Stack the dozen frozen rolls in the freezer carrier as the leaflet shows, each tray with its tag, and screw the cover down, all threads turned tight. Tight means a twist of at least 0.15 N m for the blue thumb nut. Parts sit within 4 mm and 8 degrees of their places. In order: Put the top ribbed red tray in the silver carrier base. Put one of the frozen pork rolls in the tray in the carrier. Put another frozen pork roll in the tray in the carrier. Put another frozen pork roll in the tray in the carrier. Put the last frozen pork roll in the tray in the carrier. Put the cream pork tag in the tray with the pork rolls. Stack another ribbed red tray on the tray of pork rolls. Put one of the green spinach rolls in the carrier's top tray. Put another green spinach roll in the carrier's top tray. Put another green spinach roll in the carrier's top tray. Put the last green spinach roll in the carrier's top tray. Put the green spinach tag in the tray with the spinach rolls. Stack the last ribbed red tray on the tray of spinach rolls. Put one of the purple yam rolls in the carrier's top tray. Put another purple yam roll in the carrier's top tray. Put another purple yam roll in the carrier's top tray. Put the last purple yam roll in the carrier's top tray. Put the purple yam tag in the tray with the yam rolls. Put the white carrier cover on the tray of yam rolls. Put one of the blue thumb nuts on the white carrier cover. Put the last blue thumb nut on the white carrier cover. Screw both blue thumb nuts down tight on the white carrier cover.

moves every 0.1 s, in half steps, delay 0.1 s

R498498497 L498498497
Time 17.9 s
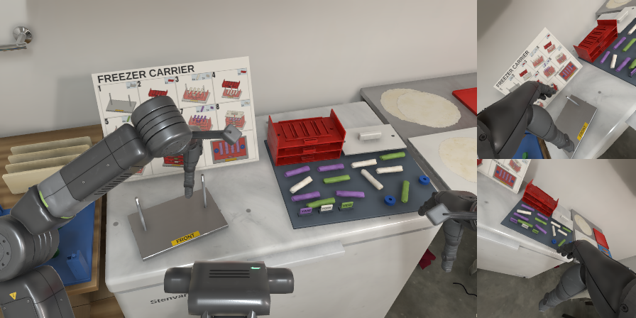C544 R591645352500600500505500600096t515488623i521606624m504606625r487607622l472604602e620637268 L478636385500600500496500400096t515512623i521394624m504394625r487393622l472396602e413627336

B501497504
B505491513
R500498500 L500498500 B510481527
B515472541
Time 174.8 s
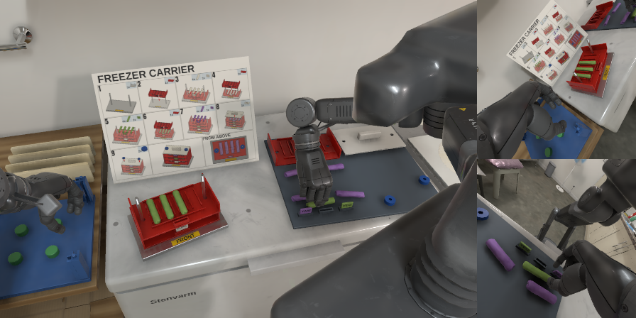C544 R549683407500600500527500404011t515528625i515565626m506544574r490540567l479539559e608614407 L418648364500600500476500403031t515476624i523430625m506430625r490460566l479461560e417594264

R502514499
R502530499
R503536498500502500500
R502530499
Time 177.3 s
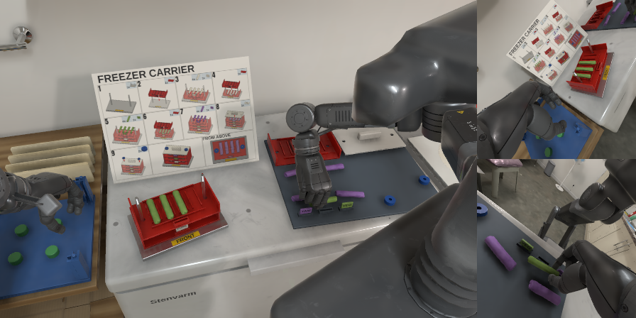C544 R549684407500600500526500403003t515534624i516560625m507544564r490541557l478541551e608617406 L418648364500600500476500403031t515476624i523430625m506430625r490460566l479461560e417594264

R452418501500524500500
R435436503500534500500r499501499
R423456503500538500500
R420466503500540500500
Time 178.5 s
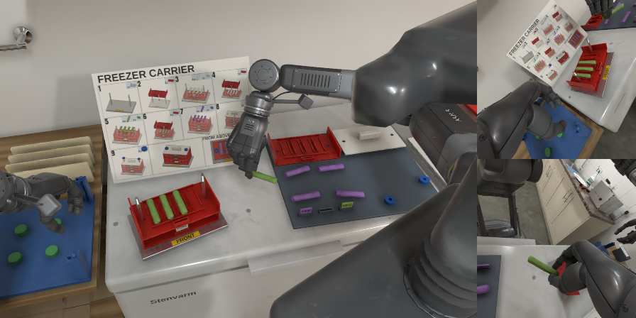C544 R507660409500600500455500411003t515534624i516560625m507545563r490542556l478542551e588608409 L417648364500600500476500403031t515476624i523430625m506430625r490460566l479461560e417594264

R423474503501540502500
R423474503501540502500e456480496
R422474502501540502500
R423478503501540502500
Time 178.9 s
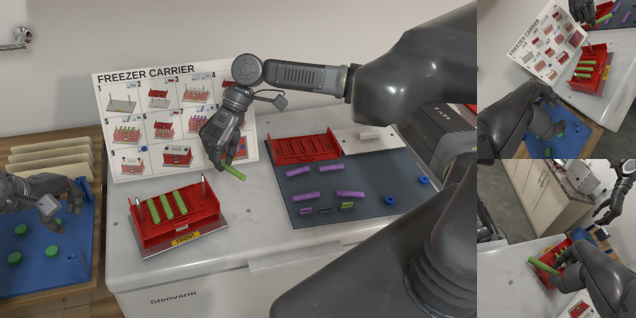C544 R491655410500600500432500427003t515534624i516560625m507545563r490542556l478542551e579605409 L417648364500600500476500403031t515476624i523430625m506430625r490460566l479461560e417594264

R423486503500540500500
R423498503500540500500
R435526503501536502500
R453564502501526502500
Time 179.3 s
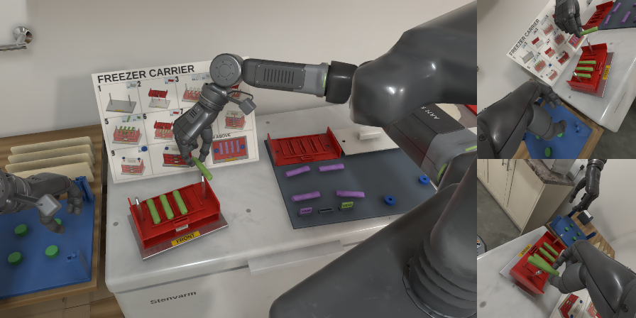C544 R474654411501600500415500448003t515534624i516560625m507545563r490542556l478542551e569603406 L417648364500600500476501403031t515476624i523430625m506430625r490460566l479461560e417594264

R476590499501514502500e475542488
R493594500501506502500e483544489
R503580501
R504560499
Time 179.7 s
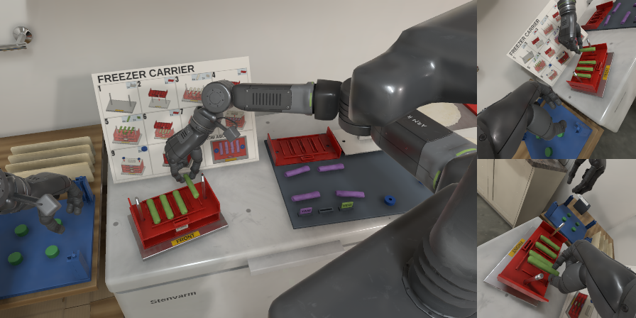C544 R469670411500600500410500457003t515534624i516560625m507545563r490542556l478542551e564609404 L417648364500600500476501403031t515476624i523430625m506430625r490460566l479461560e417594264

R503534498
R502512499
hold
Rt502508497r500501500
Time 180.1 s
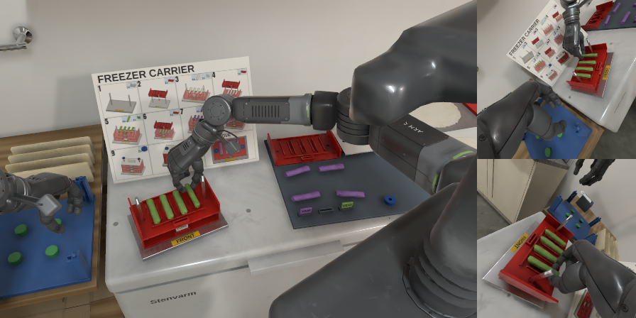C544 R469677411500600500410500457003t515534624i516560625m507545563r490542556l478542551e563614403 L417648364500600500476501403031t515476624i523430625m506430625r490460566l479461560e417594264

R504498499
hold
hold
R504498499
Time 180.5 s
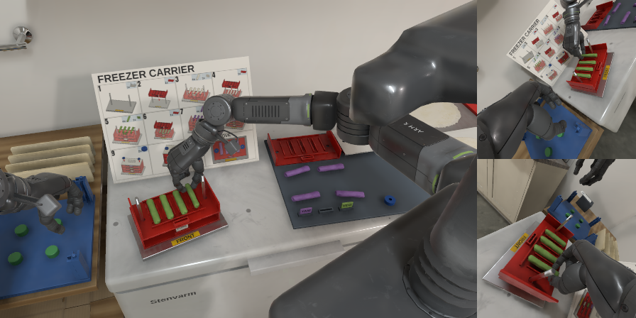C544 R469677411500600500410500457003t516534624i516560625m507545563r490543556l478542551e563614403 L417648364500600500476501403031t515476624i523430625m506430625r490460566l479461560e417594264

hold
R504498499
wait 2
R503500498
R502504499t501506498i501494498
Rt500502500i500498500
Rt500499500i500501500
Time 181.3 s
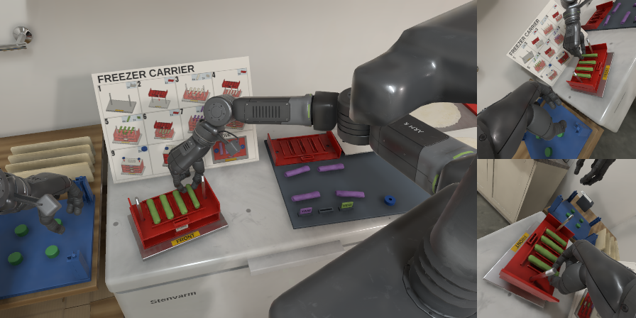C544 R470677411500600500410500457003t516534624i516560625m507545563r490543556l478542551e563615403 L417648364500600500476501403031t515476624i523430625m506430625r490460566l479461560e417594264

Rt500499500i500501500
Rt500498500i500502500
Rt500498500i500502500
Rt500497500i499503500
